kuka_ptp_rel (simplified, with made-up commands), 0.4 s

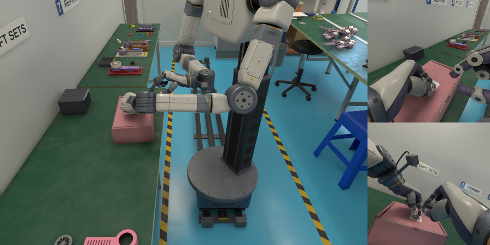R joints 11 8 -77 100 -78 -99 98, 426 0 159, 79 -17 -58, 49 -39 78, 4, tips 15 33 124, 15 61 125, 7 43 74, -9 40 66, -21 39 59. L joints 28 13 -34 76 79 -67 -32, 496 -30 93, -37 -45 -81, -53 82 -21, 0, tips 18 -36 125, 16 -56 126, 6 -43 74, -10 -40 66, -21 -39 60. Torso joints 811. Camera 780 826 671, -41 -69 -60, -86 51 0

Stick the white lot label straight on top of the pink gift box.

R: PTP_REL {A1 0.04, A2 -0.12, A3 0.01, A4 -0.15, A5 0.02, A6 0.02, A7 -0.04}
R: GRIP(4.3)
L: PTP_REL {A1 -0.16, A2 0.01, A3 0.06, A4 -0.28, A5 0.14, A6 0.08, A7 -0.44}
L: SET_thumb({thumb_x -4.4, thumb_y -1.4, thumb_z -0.9})
